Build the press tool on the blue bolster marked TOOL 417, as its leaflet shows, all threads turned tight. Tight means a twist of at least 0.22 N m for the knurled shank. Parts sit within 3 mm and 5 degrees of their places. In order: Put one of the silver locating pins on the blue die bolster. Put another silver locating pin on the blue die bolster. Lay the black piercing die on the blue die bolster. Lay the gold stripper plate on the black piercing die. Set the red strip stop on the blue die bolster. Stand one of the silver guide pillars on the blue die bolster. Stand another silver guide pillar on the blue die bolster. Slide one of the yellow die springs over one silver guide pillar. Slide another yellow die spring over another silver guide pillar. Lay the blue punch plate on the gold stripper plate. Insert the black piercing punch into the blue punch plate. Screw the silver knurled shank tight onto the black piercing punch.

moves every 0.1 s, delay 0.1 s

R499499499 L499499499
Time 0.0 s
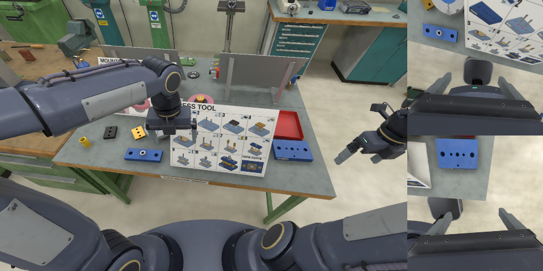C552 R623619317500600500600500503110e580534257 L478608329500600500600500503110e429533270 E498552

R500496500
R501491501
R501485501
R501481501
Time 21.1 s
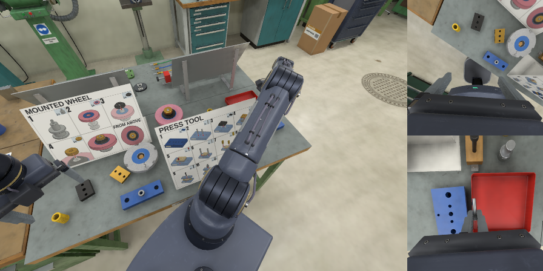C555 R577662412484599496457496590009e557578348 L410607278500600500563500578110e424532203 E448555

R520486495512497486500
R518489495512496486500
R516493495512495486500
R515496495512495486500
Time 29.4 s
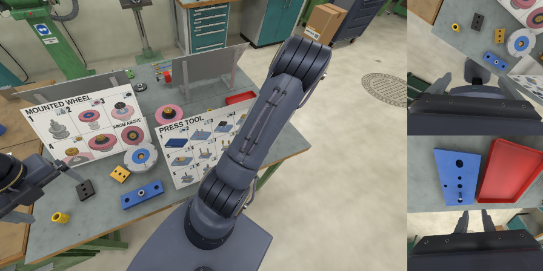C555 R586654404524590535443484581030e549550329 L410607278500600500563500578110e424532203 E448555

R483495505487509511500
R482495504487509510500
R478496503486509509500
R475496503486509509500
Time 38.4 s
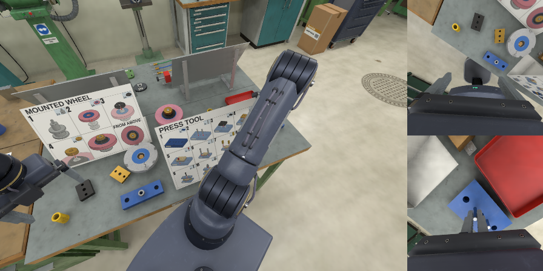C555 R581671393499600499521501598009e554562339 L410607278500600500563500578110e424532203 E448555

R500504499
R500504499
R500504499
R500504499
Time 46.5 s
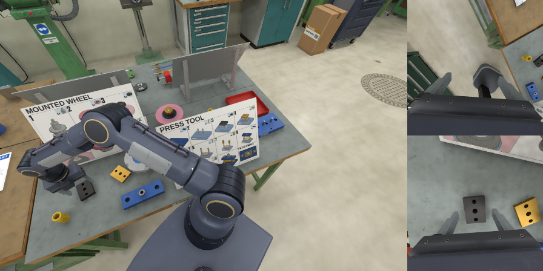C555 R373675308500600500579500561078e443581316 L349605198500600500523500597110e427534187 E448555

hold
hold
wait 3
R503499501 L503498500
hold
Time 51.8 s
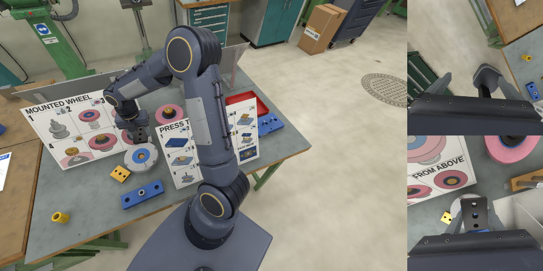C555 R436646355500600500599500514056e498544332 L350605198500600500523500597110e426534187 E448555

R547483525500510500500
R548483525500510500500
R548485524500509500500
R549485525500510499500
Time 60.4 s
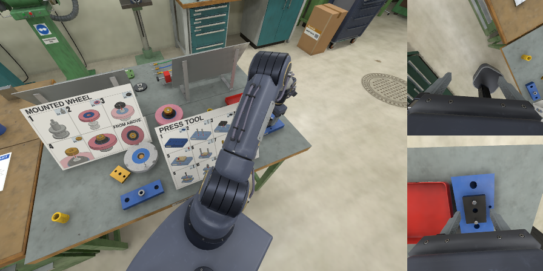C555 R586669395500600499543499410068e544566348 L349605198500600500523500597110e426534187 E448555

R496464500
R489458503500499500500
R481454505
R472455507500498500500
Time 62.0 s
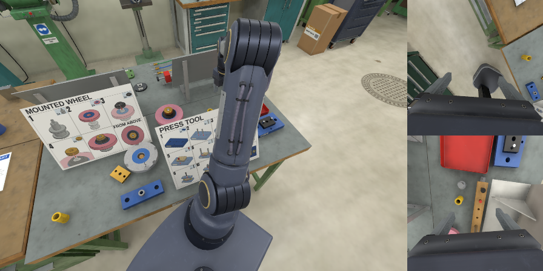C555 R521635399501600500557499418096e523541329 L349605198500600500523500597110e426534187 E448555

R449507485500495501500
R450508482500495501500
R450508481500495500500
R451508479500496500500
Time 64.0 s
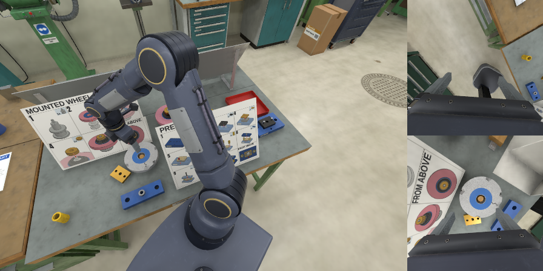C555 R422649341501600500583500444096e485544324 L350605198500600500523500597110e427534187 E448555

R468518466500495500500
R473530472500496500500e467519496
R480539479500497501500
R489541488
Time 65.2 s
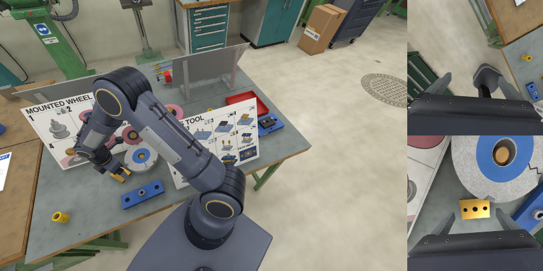C555 R406677325500600500587500451096e459560320 L350605198500600500523500597110e427534187 E448555

hold
hold
R501499501
R502500502
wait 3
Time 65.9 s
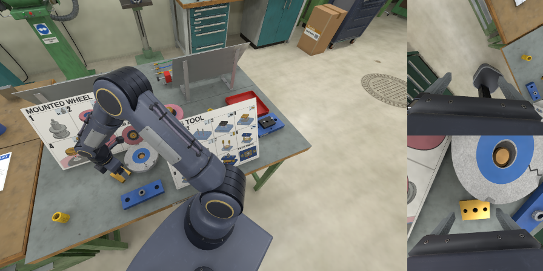C555 R406677325500600500587500451096e459560321 L350605198500600500523500597110e427534187 E448555

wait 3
R501502500
R502506500
R502511500500499500500
R501514500
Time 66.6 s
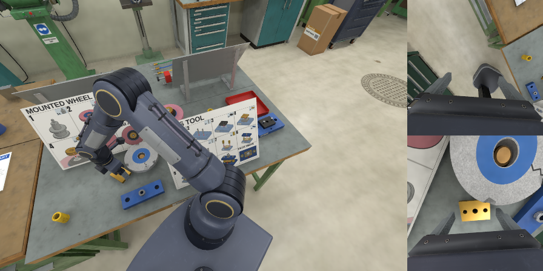C555 R406679325500600500587500451096e458561321 L350605198500600500523500597110e427534187 E448555

R501511500
R501507500
hold
hold
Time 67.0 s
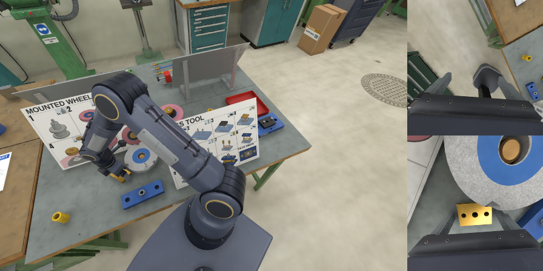C555 R406683325500600500588500452096e456564321 L350605198500600500523500597110e427534187 E448555

R501499500500500500460
R502499500500500500460
R502499500500500500460
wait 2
R501500500500500500460
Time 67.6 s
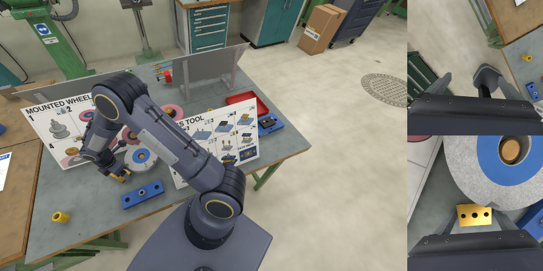C555 R406683325500600500587500452076e456564321 L350605198500600500523500597110e427534187 E448555

R501500500500500500490
R501500500500500500490
R501500500500500500490
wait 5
R499495499
R497489498
R493480498
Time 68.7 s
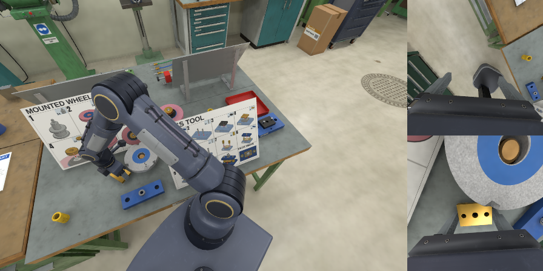C555 R406682325500600500587500452076e456564321 L350605198500600500523500597110e427534187 E448555

R491472498
R493465499500499500500e511487500
R496459501500498500500
R500453507500496500500
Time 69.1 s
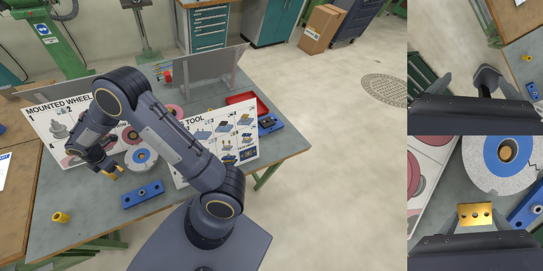C555 R402668324501600500588500453076e461557320 L350606198500600500523500597110e427534187 E448555

R505450513500494501500
R514452520500492501500
R525458527500491500500
R533465532500491499500
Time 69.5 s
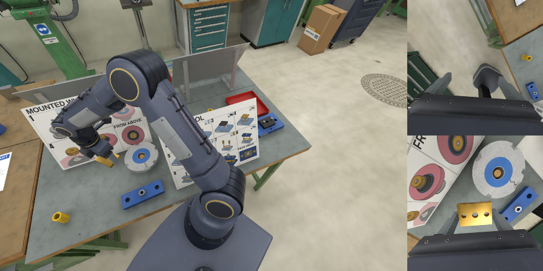C555 R407648333500600501593500463076e474548322 L350606198500600500523500597110e427534187 E448555

R537472532500492500500
R541478531500492500500
R543481531500493500500
R544484530500493499500
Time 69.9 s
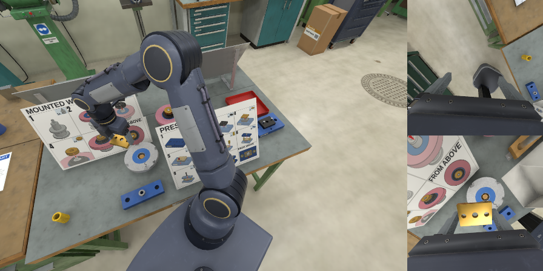C555 R422639344500600500596501473076e487543324 L350606198500600500523500597110e427534187 E448555

R546485531500493499500
R547488530500493500500
R547490529500494500500
R549491529500494500500
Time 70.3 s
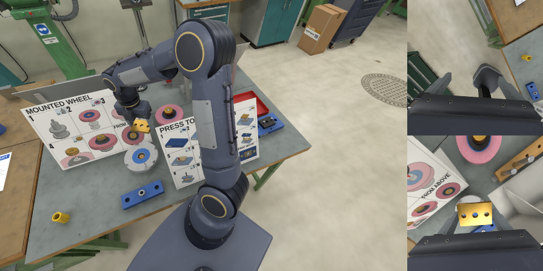C555 R441634357500600500599500484076e502539325 L350606198500600500523500597110e427534187 E448555

R549493527500493500500
R549494526500493500500
R549495526500494499500
R550496525500494499500
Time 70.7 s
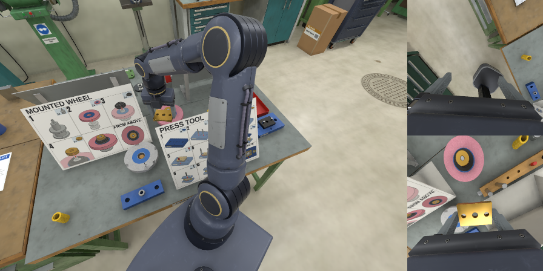C555 R462631369500600500600500494076e514537323 L350606198500600500523500597110e426534187 E448555

R551497525500494500500
R552498524500494500500
R552499523501494500500
R551500521501494500500
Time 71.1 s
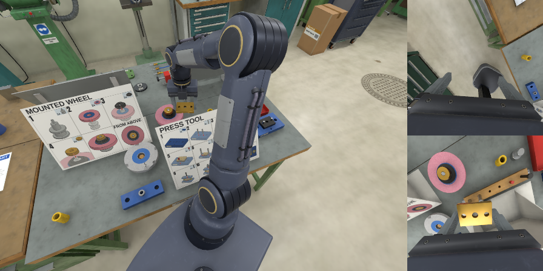C555 R484631380500600500600500503076e521537321 L350605198500600500523500597110e426534187 E448555

R552501521500494500500
R552502520500494499500
R552503518500494499500
R553504517500494500500
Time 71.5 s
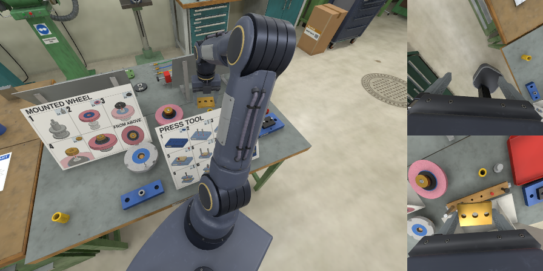C555 R509633390500600500599500513076e525538322 L350606198500600500523500597110e426534187 E448555

R554505516501494500500
R554507514501493500500
R554508512500493500500e510510513
R553510510500494499500
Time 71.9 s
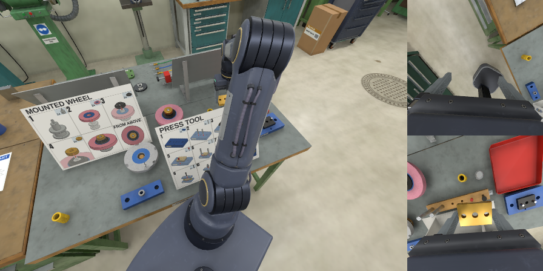C555 R529636396499600500598501521076e527540326 L350605198500600500523500597110e426534187 E448555

R554512508501494499500
R552513505501493500500
R553516502500493500500
R553519499500494500500
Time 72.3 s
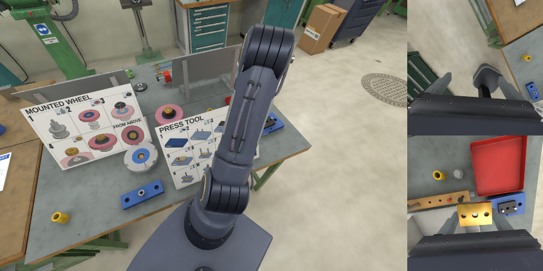C555 R552642399500600500595500531076e532545332 L349605198500600500523500597110e426534187 E448555

R550522496501494500500
R549526493501494499500
R544529491500495499500
R537530491500496500500
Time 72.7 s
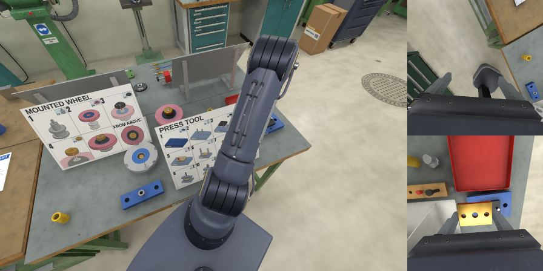C555 R573653397500600500592500539076e539552338 L349605198500600500523500597110e426534187 E448555

R530528493500497500500
R522523496
R514516499
R508510500
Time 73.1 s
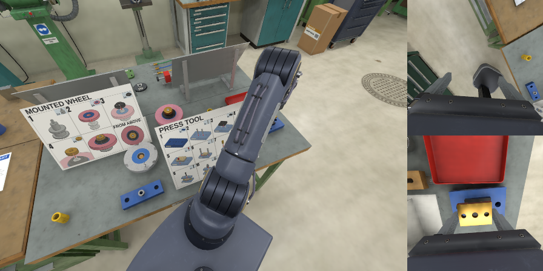C555 R585665395500600500590500543076e546561343 L349605198500600500523500597110e426534187 E448555

R505505500501499500500
hold
R501499499500500500500
hold
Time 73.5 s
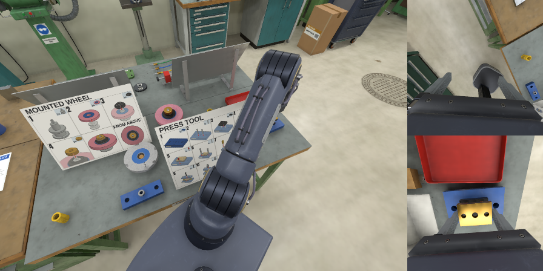C555 R587667396500600500590500543076e548564344 L349605198500600500523500597110e426534187 E448555

hold
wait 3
R499497498
R499497497
hold
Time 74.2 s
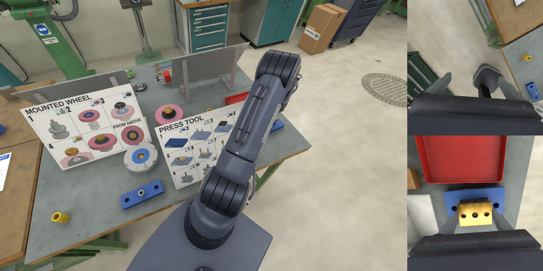C555 R586667395500600500590500543076e548563344 L349605198500600500523500597110e426534187 E448555

hold
R500498499
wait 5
R500499499
R500500498
R501502498
R501503499
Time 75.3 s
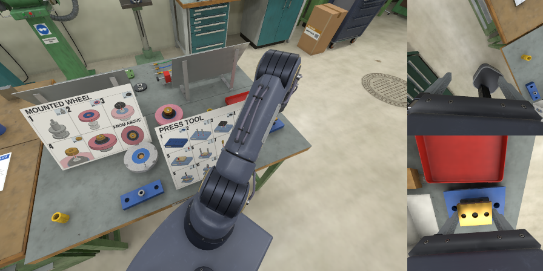C555 R586668395500600500590500543076e548564344 L349605198500600500523500597110e426534187 E448555

R500503499
R500502499
R500502499
R500503499
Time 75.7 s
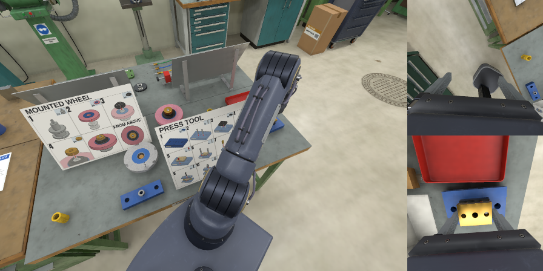C555 R587670395500600500590500543076e548565345 L349605198500600500523500597110e426534187 E448555

R500503499
R500503499
R500503499
R500503499
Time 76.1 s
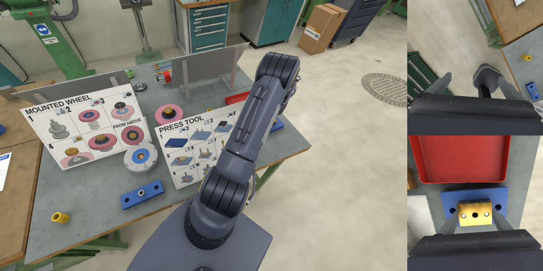C555 R587672395500600500590500543076e549566346 L349605198500600500523500597110e426534187 E448555

R500502499
hold
hold
R500498499
hold
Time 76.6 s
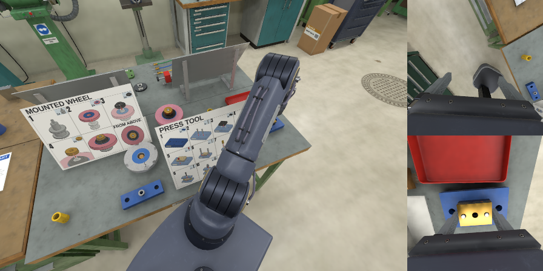C555 R587673395500600500590500543076e549567346 L349605198500600500523500597110e426534187 E448555

hold
hold
R500499499500500500512
hold
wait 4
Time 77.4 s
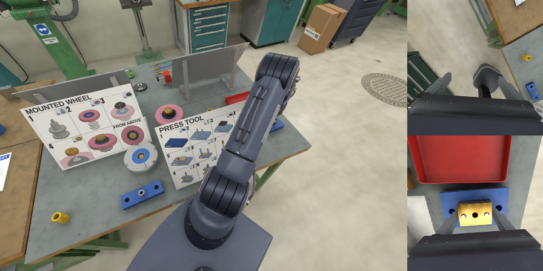C555 R587673395500600500590500543088e549567346 L349605198500600500523500597110e426534187 E448555

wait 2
R500496499
R500491499
R500485499
R500481499500500500460
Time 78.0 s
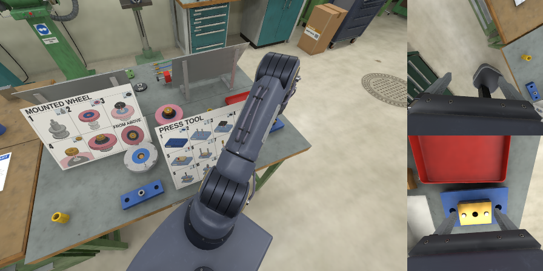C555 R587671395500600500590500543088e549566346 L349605198500600500523500597110e426534187 E448555

R499474499500500500460
R498468500500502500460
R490461504500506500460
R480458510500510500464
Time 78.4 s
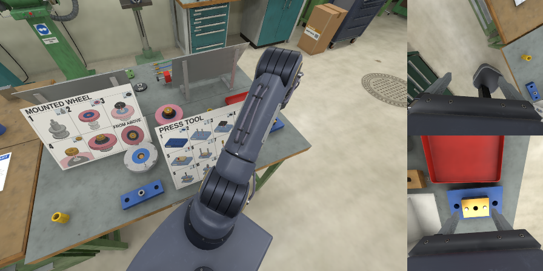C555 R586659396500600500591500541061e545558341 L349605198500600500523500597110e426534187 E448555

R469462515500513500500
R460470518500516500500
R455477518500517500500
R453481517500517500500
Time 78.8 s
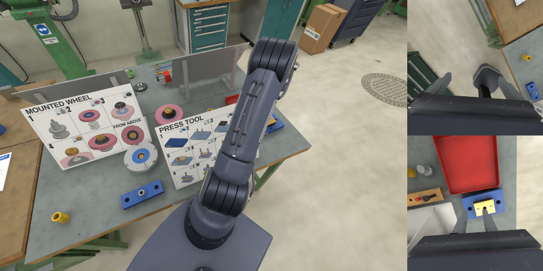C555 R574645402500600500597500524032e539554340 L349605198500600500523500597110e426534187 E448555

R452484515500518501500
R450486513500518501500
R452490509500518500500
R452494505500519500500
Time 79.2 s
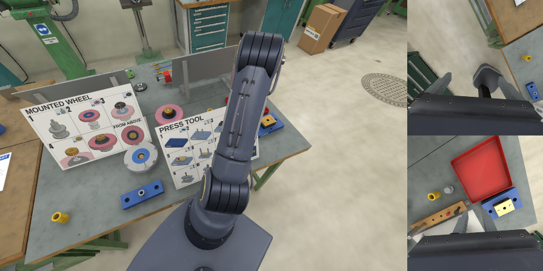C555 R550637410500600500600500495032e528550339 L349605198500600500523500597110e426534187 E448555

R455501499500519500500
R458508494500518501500
R464518486500518501500
R469528479500518500500
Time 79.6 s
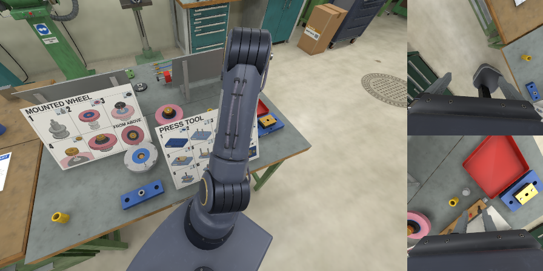C555 R533639410500600500596500471032e524548339 L349605198500600500523500597110e426534187 E448555

R479536474500516500500
R488540472500513500500
R495538474500510500500
R498532478500507501500
